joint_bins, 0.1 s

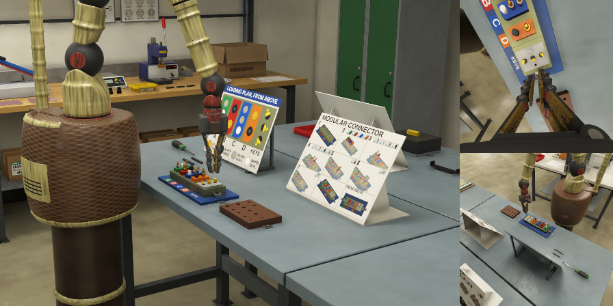R joints 55 12 47 101 -2 19 70, 282 -359 116, -1 -1 -100, 84 -55 0, 8. Torso joints 411. Base. Camera -1178 -1857 725, 69 67 -26, 70 -72 0

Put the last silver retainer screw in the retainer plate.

127 131 130 127 128 125 129 0 128 128 128 128
